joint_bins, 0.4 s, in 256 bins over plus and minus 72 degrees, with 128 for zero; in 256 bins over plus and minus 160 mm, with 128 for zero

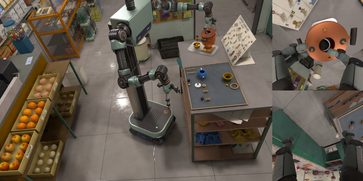R joints 14 28 110 29 -104 -81, 521 -348 1143, 29 0 -96, 0 100 0, 126, tips 0 -75 146, 12 74 147, -12 74 147. L joints 6 59 83 50 -88 63, 447 609 1100, 6 16 -99, -35 -92 -17, 47, tips 0 33 130, 12 -32 131, -12 -31 130. Torso joints 945. Base. Camera 1000 -1210 2268, -48 52 -70, 84 51 -19

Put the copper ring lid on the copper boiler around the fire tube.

128 127 127 127 128 128 255 128 128 128 128 128 128 128 128 128 118 132 143 128 130 141 97 128 128 128 128 128 128 128 128 128 128 128 128 128
